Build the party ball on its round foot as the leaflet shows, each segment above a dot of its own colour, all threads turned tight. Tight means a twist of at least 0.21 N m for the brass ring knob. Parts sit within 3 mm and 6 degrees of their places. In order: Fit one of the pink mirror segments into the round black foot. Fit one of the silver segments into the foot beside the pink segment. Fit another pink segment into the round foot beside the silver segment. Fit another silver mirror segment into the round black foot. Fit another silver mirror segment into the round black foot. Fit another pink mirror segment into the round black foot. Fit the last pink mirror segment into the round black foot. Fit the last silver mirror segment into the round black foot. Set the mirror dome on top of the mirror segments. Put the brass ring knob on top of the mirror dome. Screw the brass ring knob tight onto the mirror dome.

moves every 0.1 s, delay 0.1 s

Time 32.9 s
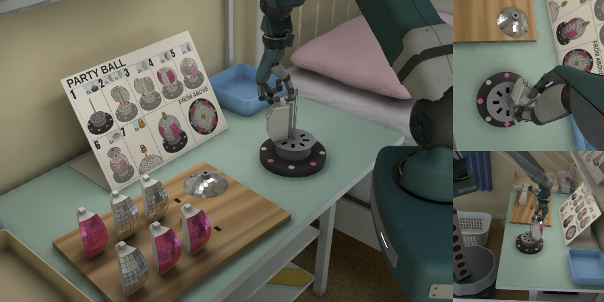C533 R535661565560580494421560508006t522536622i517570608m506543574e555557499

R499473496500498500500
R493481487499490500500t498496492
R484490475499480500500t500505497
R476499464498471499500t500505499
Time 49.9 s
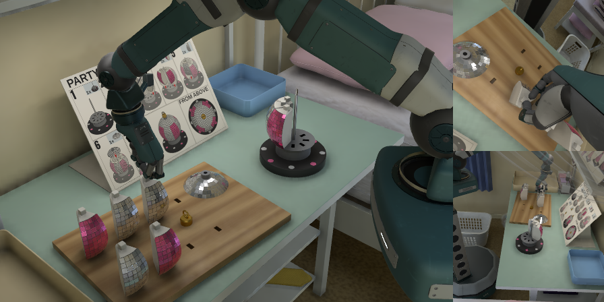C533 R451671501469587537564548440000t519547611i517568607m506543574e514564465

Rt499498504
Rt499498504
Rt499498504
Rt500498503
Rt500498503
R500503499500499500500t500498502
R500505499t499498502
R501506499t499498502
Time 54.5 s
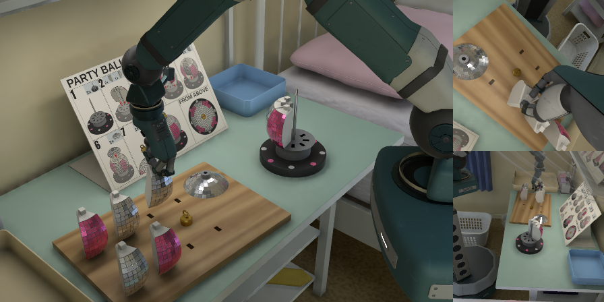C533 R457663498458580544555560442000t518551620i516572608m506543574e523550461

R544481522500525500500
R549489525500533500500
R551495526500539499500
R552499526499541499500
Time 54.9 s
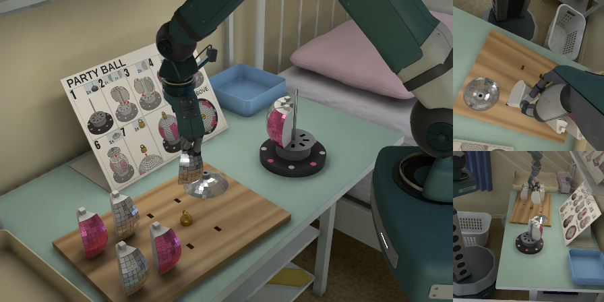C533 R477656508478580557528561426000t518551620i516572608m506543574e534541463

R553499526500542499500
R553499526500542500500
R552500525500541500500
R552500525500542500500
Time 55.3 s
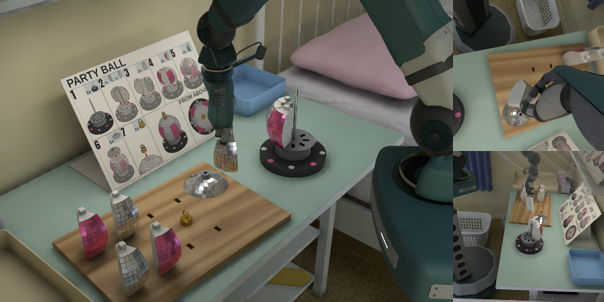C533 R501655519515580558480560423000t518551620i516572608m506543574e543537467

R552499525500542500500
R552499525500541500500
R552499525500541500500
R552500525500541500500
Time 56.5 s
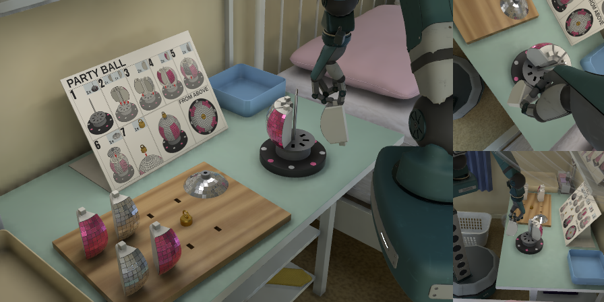C533 R568655548551580467433560543000t518551620i516572608m506543574e572539487

R488502544500545500500
R471503545501542500500
R463504544501538500500
R460504542501535500500
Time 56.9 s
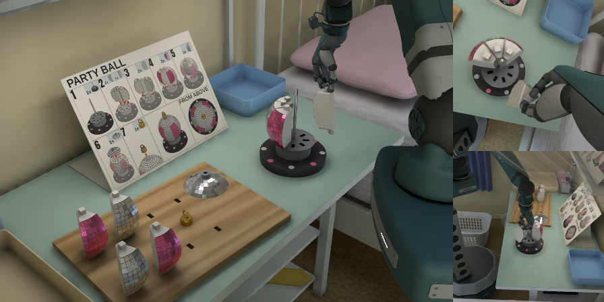C533 R561656566521580443472561574000t518551620i516572608m506543574e573550499

R462503539501533500500
R469502530501525500500
R479502519501517500500
R488501509500509500500
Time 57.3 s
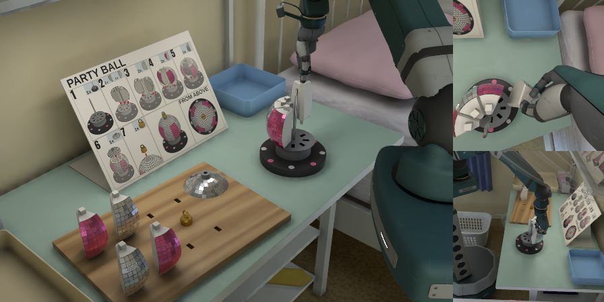C533 R546657580496580440506561579000t518551620i516572608m506543574e567564507

hold
R499500500501500500500
hold
hold
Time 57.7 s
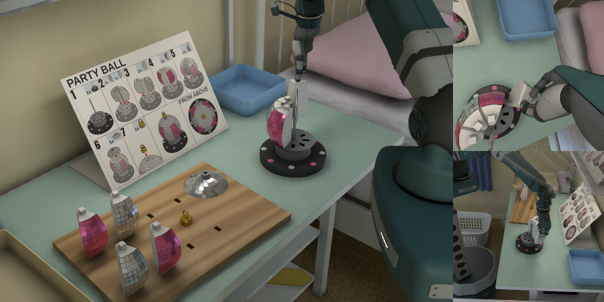C533 R544658582493580440510560579000t518551620i516572608m506543574e566567509

R498502491503498501500
R497504482505496501500
R497503478504496501500
R497504481502498501500
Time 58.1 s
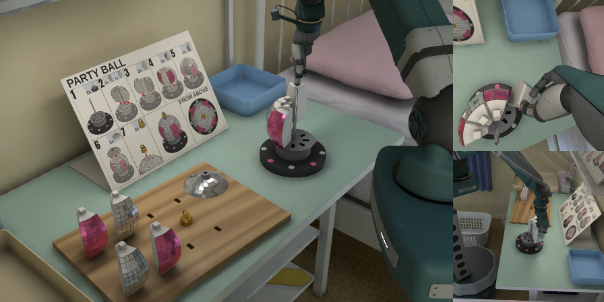C533 R544659577494582444506557582000t518551620i516572608m506543574e566561506

R498506488501499500500
R499506494
R500505498
R500505499
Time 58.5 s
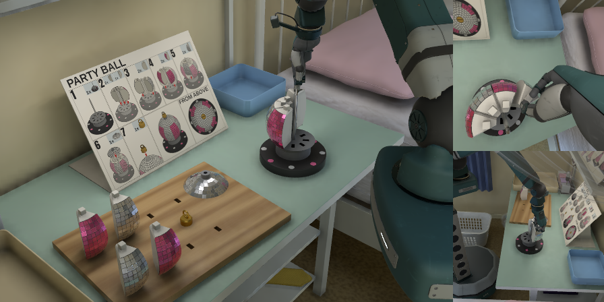C533 R543661573495583445505555583000t518551620i516572608m506543574e566557503

R500504500
hold
hold
hold
R500501497499500500500
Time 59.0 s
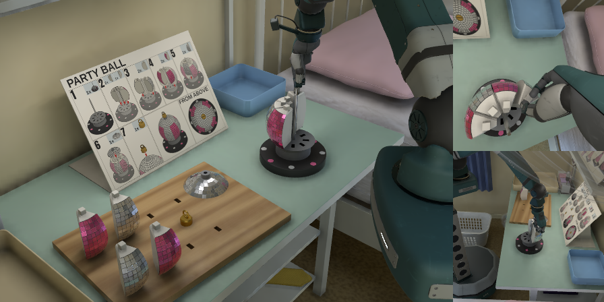C533 R543663573495583445505556583000t518551620i516572608m506543574e565558503

R500502494498500500500
R500503492497500499500
R500503492497500499500
R499502492497500499500
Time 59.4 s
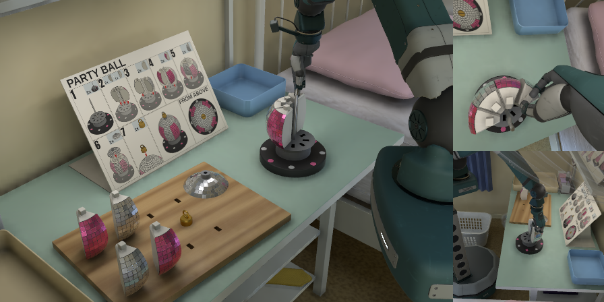C533 R543663570495581442505558581000t518551620i517572608m506543574e565558503

R499501493497500499500
R499501495
Rt500501499
Rt500498500
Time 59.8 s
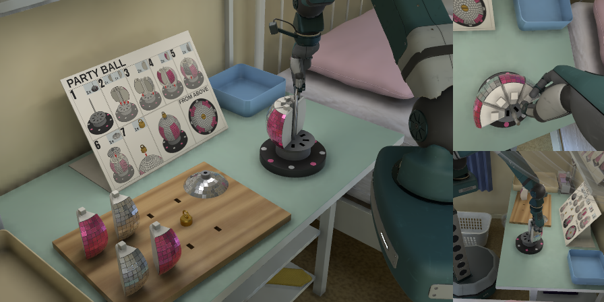C533 R543664568496580440506560580000t518550620i517572608m506543574e565558503

Rt500495501
Rt500495501
Rt500497500
Rt505492503i500501500
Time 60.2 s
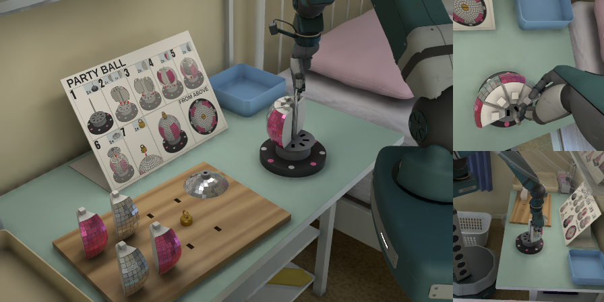C533 R543664568496580440506560580000t518545621i517569608m506543574e565558503

Rt505495502i500501500
Rt504497502
hold
hold
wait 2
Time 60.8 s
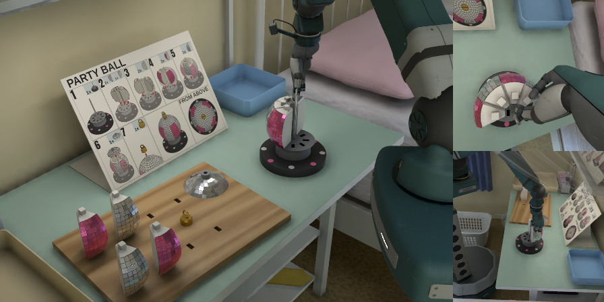C533 R543664568496580440506560579001t523540624i517569607m506543574e565558503

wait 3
R500489500t497484497i500499500
R500478500t495479488
R500472499t493477484
R497473496500497500500t495484487
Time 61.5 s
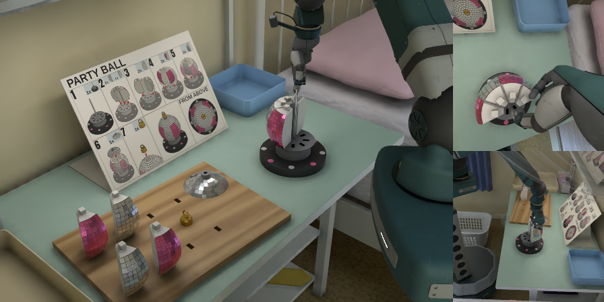C533 R543658568496580440506560580011t520530616i517569607m506543574e565556502

R488480490500486500500t498496493
R478490482499475500500t500505497
R467499475498465500500t500504499
R461503470498458500500t500505499
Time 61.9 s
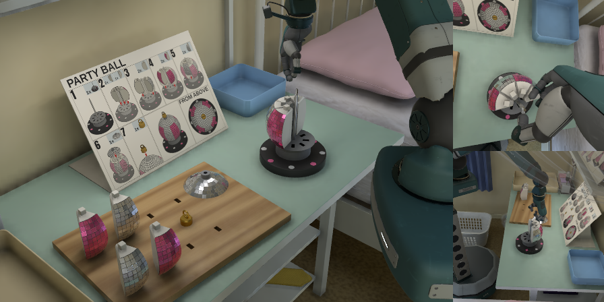C533 R537651562511579440486561578019t517522607i517569607m506543574e563551497

R459505467498454500500t500502499i500497499m500500499
R458506466498454500500t501502500i500500501m500501500
R458506467497454500500t501503500i501496499m500500499
R458505467497454500500t500500501i500501501m500500501
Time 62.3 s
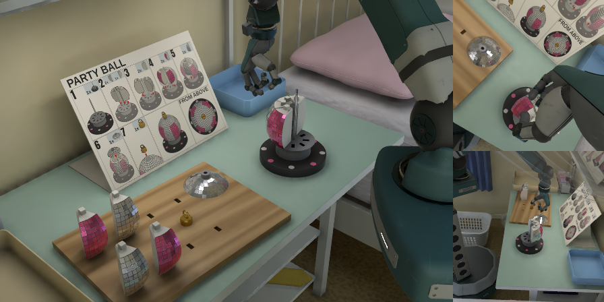C533 R520653549547578458441563551016t517525606i517568608m506544574e553550492

R458505467497454500500i500501500
R458506467497454500500t500499500
R458506467497454501500
R458506467497454501500
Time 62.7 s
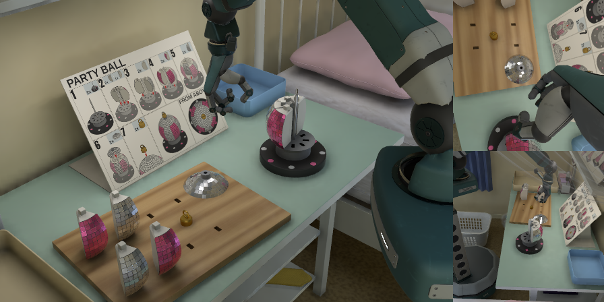C533 R503656536564577494423564499016t517525606i517568608m506544575e541551486

R459506466497454501500
R458506466497454501500
R458505467496454501500
R458506467496454500500
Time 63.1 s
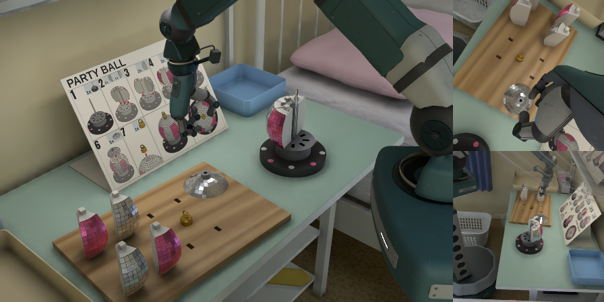C533 R484658523553578533441562447016t517525606i517568608m506544575e530553478

R458506466496454500500
R458506466496454501500
R459506466496454501500
R459505466495454501500
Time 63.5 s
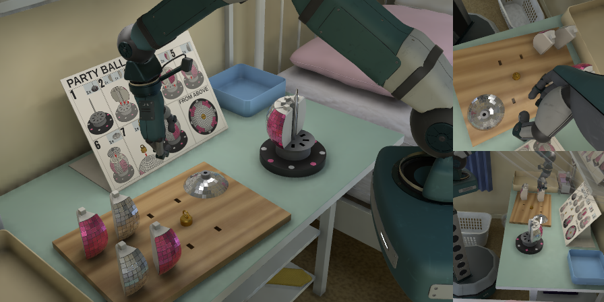C533 R464661509521581554489557419016t517525606i517568608m506544575e521557469

R459505466495454500500
R459507467495455500500
R461510469495457501500
R466513472495462501500
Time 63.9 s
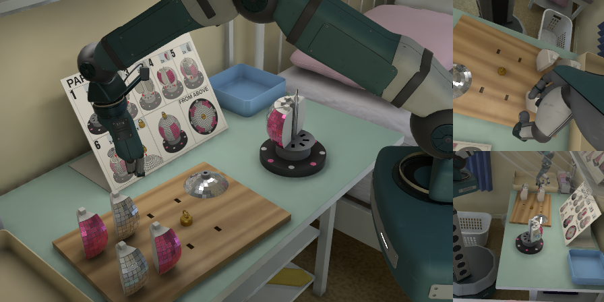C533 R445664495485586550543551425016t517525606i517568608m506544575e512563461

R478516481497475501500
R489518491498488500500
R497512498499495500500
hold
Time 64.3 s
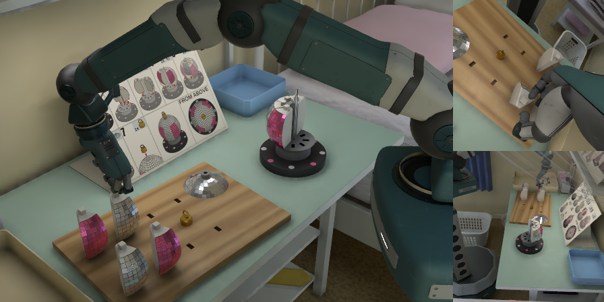C533 R436671487471588539565548441016t517525606i517568608m506544575e507572458

hold
hold
Rt501504503
Rt501513504
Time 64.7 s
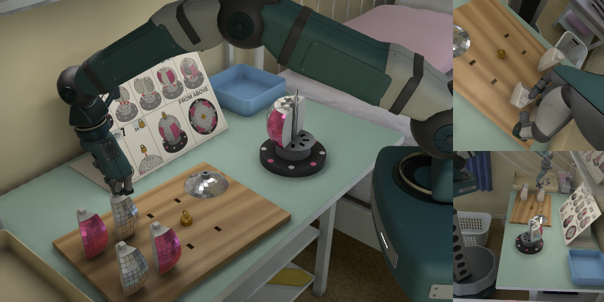C533 R436671487470587538565548441016t517525606i517568608m506544575e506572458

Rt501513503
Rt501514502
Rt501514500
Rt500511501
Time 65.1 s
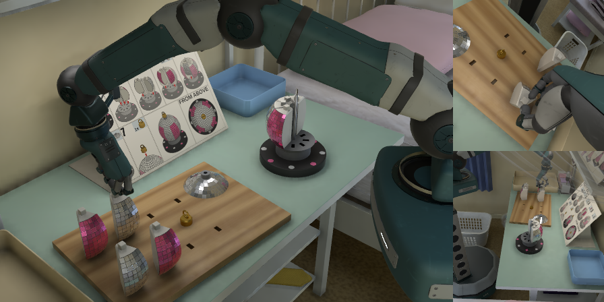C533 R436671487470587538565548441001t519540610i517568608m506544575e506572458

Rt500506502
Rt499501504
Rt499499504
Rt499498504
Rt499498504
Rt499498504
Rt500498503
R499502500t500498503
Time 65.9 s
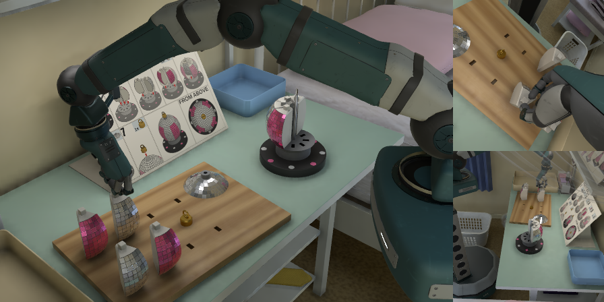C533 R436671487470587538565548441000t517545619i517568608m506544575e506572458

R499505499t500498502
R500506499t499498502
R501506499t499498502
R501506500
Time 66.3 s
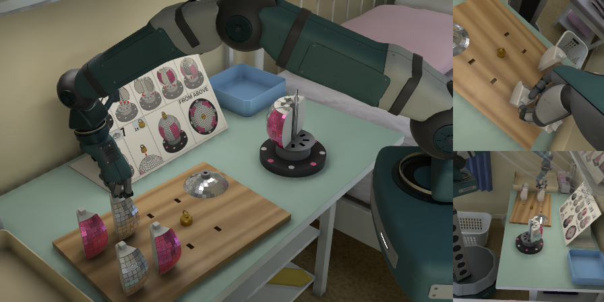C533 R436673487470587538565548441000t517542621i517568608m506544575e506573458

R500507500t500498501
R499506500t500498501
R500506500
hold
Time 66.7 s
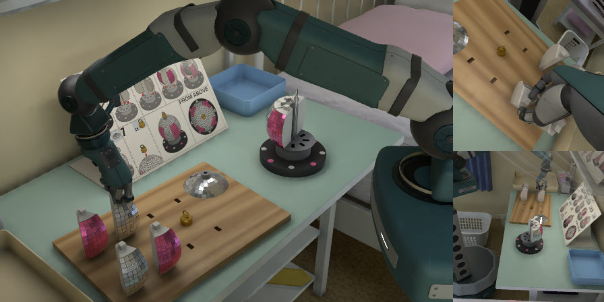C533 R436675487470587538565548441001t516540623i517568608m506544575e505575458

hold
Rt500499501
hold
Rt501485501
Rt499490501
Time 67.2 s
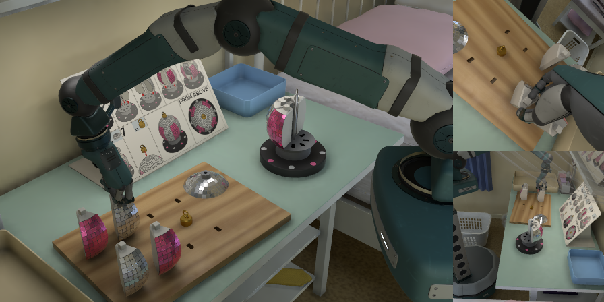C533 R436676487470587538565548441003t516538624i517568608m506544575e505575458

Rt501511497
Rt501521495
hold
hold
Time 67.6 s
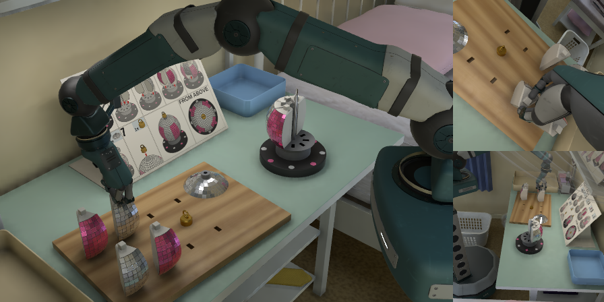C533 R436676487470587538565548441000t517545622i517568608m506544575e505575458

Rt501508497
Rt501509496
Rt502508496
hold
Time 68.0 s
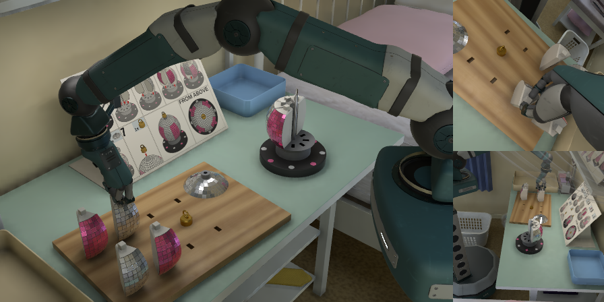C533 R436676487470587538565548441000t517549620i517570608m506544575e505575458

Rt501506497
Rt501505497
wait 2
R500499500
R500497500
R501496498501500502500
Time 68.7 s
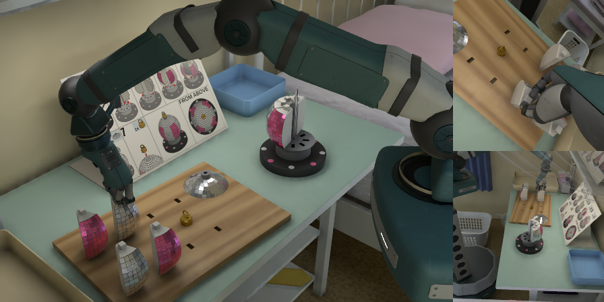C533 R436676487470587538565548441000t518549620i517571608m506544575e505575458

R503496496501500504500
R505497495502500505500
R505497495502500506500
R505497495502500506500
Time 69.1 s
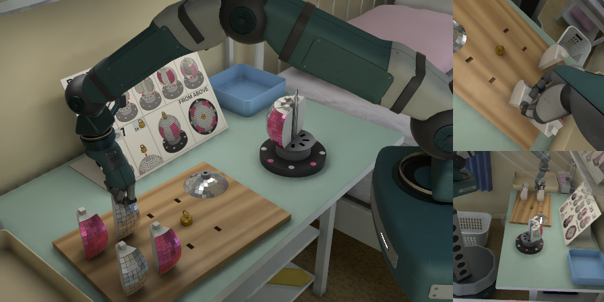C533 R438674485465585540562553442000t518549620i517571608m506544575e507570457

R506497495502500506500
R506496496502500505500
R505493496501500504500
R502488498
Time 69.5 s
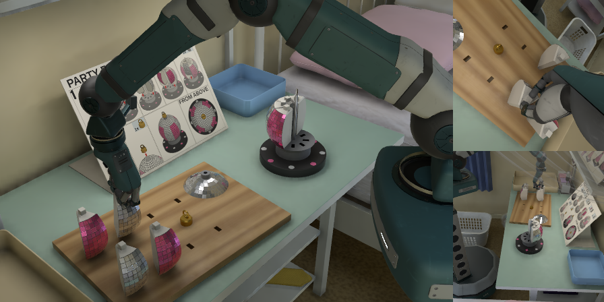C533 R440673484458581542557559443000t518549620i517571608m506544575e511562455

R502483500
R506477503500501500500
R514473507500502500500
R527473515500505500500
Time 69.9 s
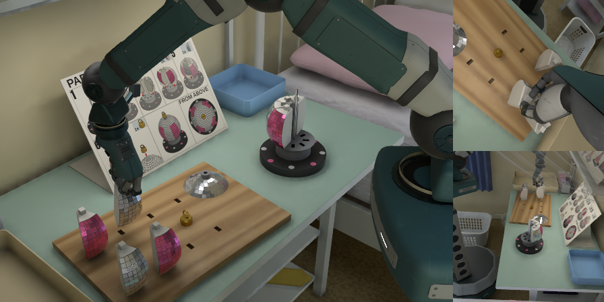C533 R442665484458580543556560443000t518549620i517571608m506544575e514557454

R540477523500508500500
R548484528500511500500
R553491530500514499500
R554496531500515499500
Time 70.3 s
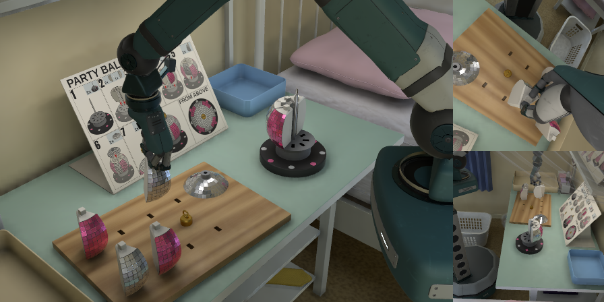C533 R459656494463579548548561437000t518549620i517571608m506544575e525545457

R555499531500516499500
R555500531500517499500
R555500531500517499500
R555500531500516500500
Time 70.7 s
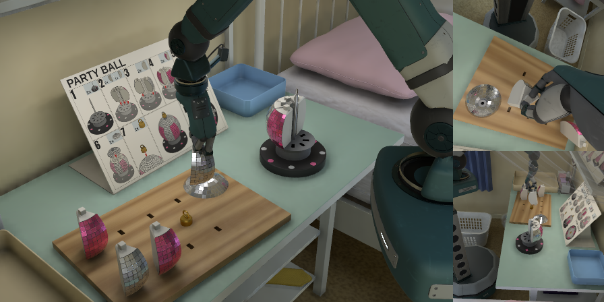C533 R483655508476580555532560427000t518549620i517571608m506544575e537538462

R555500530500516500500
R555500531500517499500
R555500532499517499500
R553501535500516500500
